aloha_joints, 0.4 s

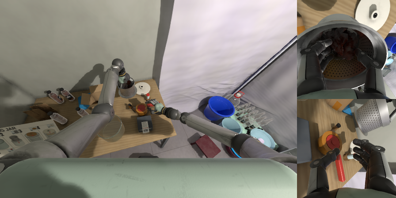R joints 25 37 -66 91 -5 -4 69, 559 -2 152, 55 72 -41, 61 -1 79, 34, tips 0 -27 145, 23 25 146, 0 25 147, -23 25 147. L joints 45 -4 8 52 -22 -94 134, 712 176 211, 6 -12 -99, 42 -90 13, 63, tips 0 30 147, 23 -44 148, 0 -50 146, -23 -44 148. Torso joints 933. Base. Head 0 54. Camera 129 0 849, 58 0 -82, 0 -100 0
[0.792, -0.073, 0.141, 0.916, -0.384, -1.648, 2.333, 0.50, 0.000, 0.030, 0.147, 0.023, -0.044, 0.148, 0.000, -0.050, 0.146, -0.023, -0.044, 0.148, 0.435, 0.642, -1.145, 1.594, -0.089, -0.075, 1.199, 0.27, 0.000, -0.027, 0.145, 0.023, 0.025, 0.146, 0.000, 0.025, 0.147, -0.023, 0.025, 0.147, 0.933, 0.000, 0.000, 0.000, 0.000, 0.951]

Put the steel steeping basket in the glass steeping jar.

[0.792, -0.073, 0.142, 0.918, -0.384, -1.651, 2.333, 0.88, 0.000, 0.079, 0.137, 0.023, -0.081, 0.135, 0.000, -0.050, 0.146, -0.023, -0.081, 0.135, 0.435, 0.641, -1.145, 1.594, -0.089, -0.076, 1.199, 0.27, 0.000, -0.027, 0.145, 0.023, 0.025, 0.146, 0.000, 0.025, 0.146, -0.023, 0.025, 0.147, 0.933, -0.009, -0.015, 0.022, 0.000, 0.951]
